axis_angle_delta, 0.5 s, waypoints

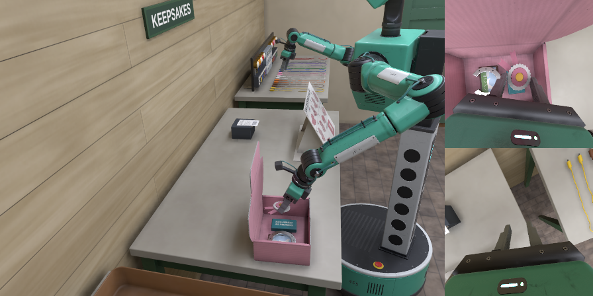R 697 -289 272, 28 2 -96, 8 -100 1, 34. L 163 724 103, 45 8 -89, 17 -99 0, 51. Base. Camera -300 1610 861, 56 -69 -46, -80 -59 -8

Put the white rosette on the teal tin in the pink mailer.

right position: 0.0 0.1 0.0; rotation: -0.79 -0.54 -0.29 0.2
left position: 0.1 0.0 -6.3; rotation: 0.60 0.80 0.03 0.4; gripper: 5.0
base: 0.0 -0.1 0.0
